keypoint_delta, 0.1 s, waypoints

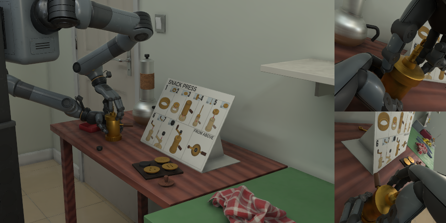R -231 507 1792, 0 100 0, 74 0 -67, 64, tips 16 5 124, 27 85 124, 6 86 125, -13 40 67. L -233 574 1795, 54 47 -70, -79 0 -61, 50, tips 17 -13 124, 26 -78 125, 6 -80 124, -14 -42 56. Base. Camera 616, 0 27 96, 100 0 0

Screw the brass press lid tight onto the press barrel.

R500500500514500487485500513t503539493i498480498m500481496r500500497 L499500499513500510490500494t504457487i498523495m500522494r500501500 B500500500
